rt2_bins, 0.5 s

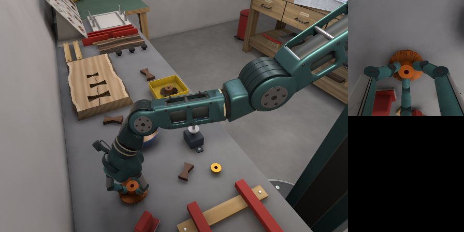R 664 -65 871, 0 0 -100, -98 -21 0, 29, tips 0 -22 153, 21 12 153, -20 11 153. Base. Camera 609 277 1430, -16 -71 -68, -96 26 -4

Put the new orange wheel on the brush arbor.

0 128 128 128 128 128 128 235 128 136 124 118 123 122 137 122 122 128 128 128
